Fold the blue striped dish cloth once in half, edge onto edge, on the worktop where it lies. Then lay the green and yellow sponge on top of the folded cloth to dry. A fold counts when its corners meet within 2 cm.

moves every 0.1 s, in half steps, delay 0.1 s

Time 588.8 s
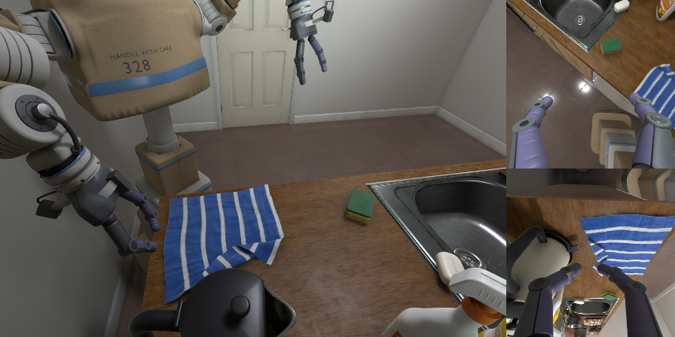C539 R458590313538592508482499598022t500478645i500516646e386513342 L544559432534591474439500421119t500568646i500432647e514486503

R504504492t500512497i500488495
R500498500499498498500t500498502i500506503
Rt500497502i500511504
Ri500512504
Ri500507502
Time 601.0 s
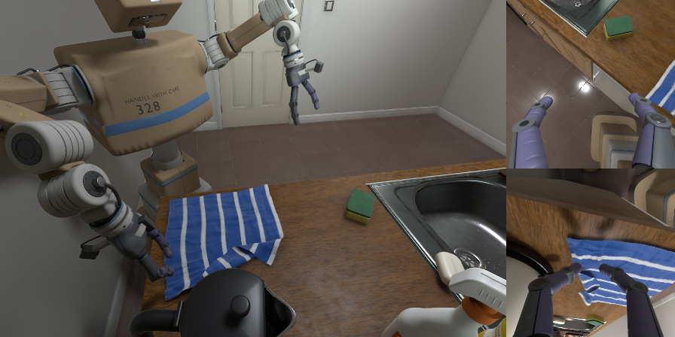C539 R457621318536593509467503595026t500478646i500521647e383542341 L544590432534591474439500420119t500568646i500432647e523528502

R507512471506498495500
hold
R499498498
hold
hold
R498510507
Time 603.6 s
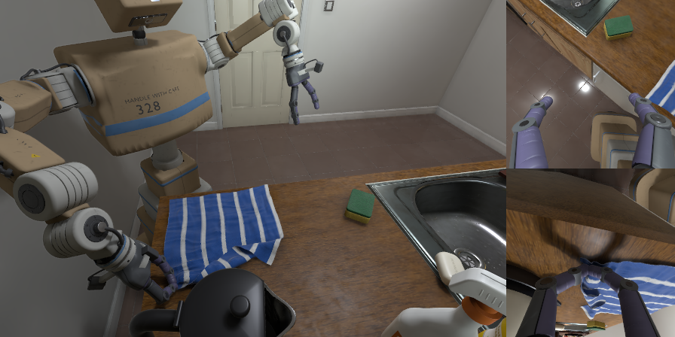C539 R458634315538591513466501594000t500491642i500502641e386552339 L544590432534591474439500420119t500568646i500432647e523528502

Rt500519490i500476485
R497500505t500520489
hold
R498498504
R498488504
R498476504i500475484
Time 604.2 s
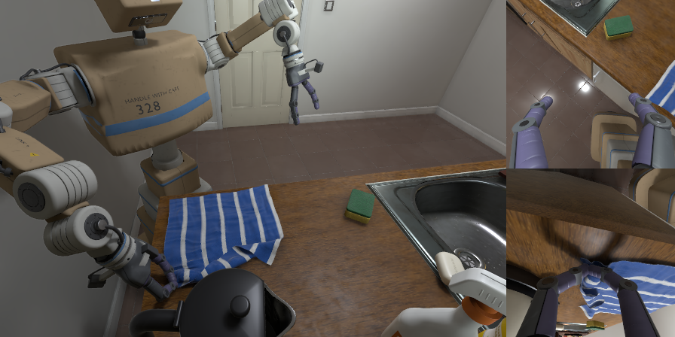C539 R458633315538591513466501594000t500492643i500502641e386552339 L544590432534591474439500420119t500568646i500432647e523528502

R498460507496502501500t500518491i500478487
R496452511491502502500t500512495i500485493
R494446518485504504500t500507497i500492497
R494446528482506507500t500508497
R491448540481508508500t500511495i500487494
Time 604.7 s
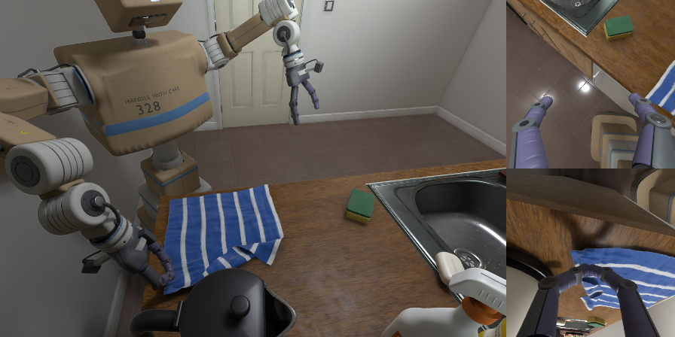C539 R457623318537593505468507595000t500492644i500503643e382544340 L544590432534591475439500420119t500568646i500432647e523528502

R489452547481506508500t500501502i500503504
R491470533488504504500t500501502i500502504
Rt500503501i500500503
R498498504501500502500t500507497i500492497
R498498501t500518491i500477487
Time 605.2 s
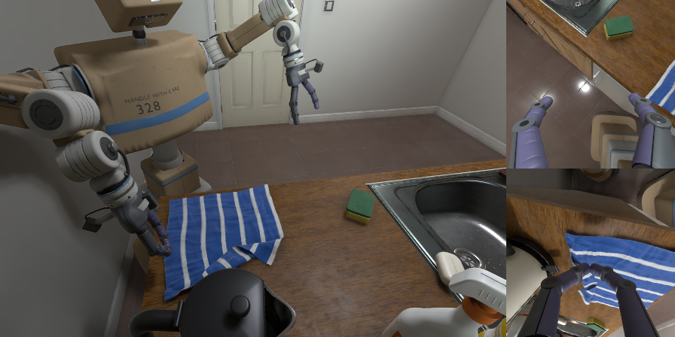C539 R455615325533594494472516595000t500492647i500506647e380538342 L544590432534591474439500420119t500568646i500432647e523528502

Ri500477487
Rt500511495i500485493
R500500497502498499500t500506496i500490494
R502506490503496500500t500494499i500504499
R505512481506492501500t500484500i500517501
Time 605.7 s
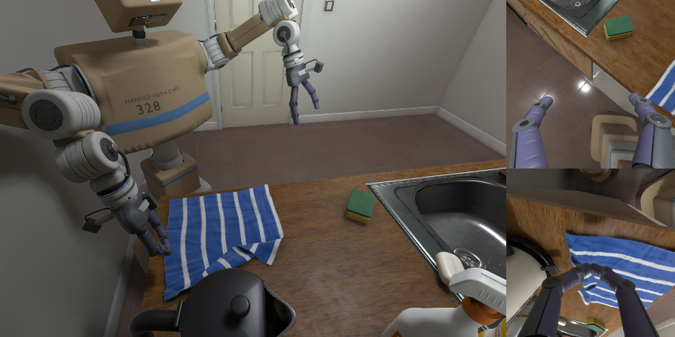C539 R456616324533594495471515595000t500493646i500505646e380538342 L544590432534591474439500420119t500568646i500432647e523528502

R506516475508488501500t500483500i500520501
R507520471510486500500
R509520470511488501500t500495500i500507500
R509520470511488501500t500499500
R507518471510488500500
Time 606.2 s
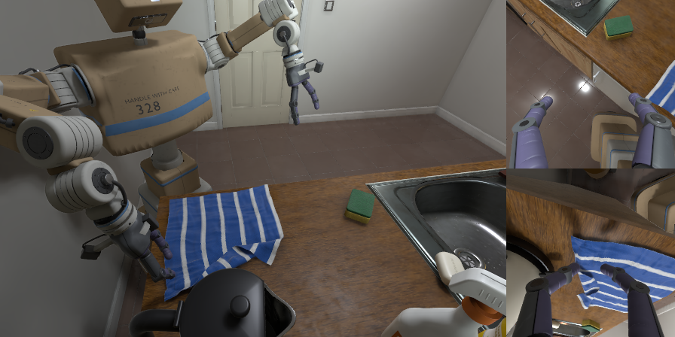C539 R458621317531595507461506592032t500475646i500524647e390544343 L544590432534591474439500420119t500568646i500432647e523528502

R507520474508488501500t500501500
R505522478507490499500
R504522486504494499500i500499500e548544512
R501524494
R498524501
